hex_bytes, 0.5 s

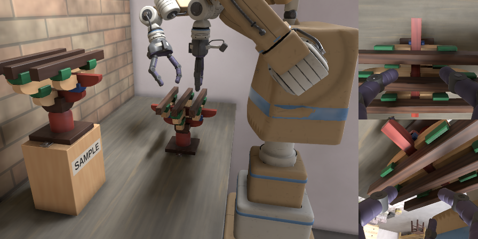R -34 240 964, 28 87 -41, 83 0 56, 50, tips 0 -34 146, 0 32 147. L 68 239 919, 0 100 1, -19 1 -98, 50, tips 0 34 146, 0 -33 147. Base. Camera 487, 0 37 93, 100 -1 0

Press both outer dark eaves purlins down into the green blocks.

7CD9165A77EE7F57F28EE8008008008008008007FA9715DB8008008008F3800800800800800800800800800
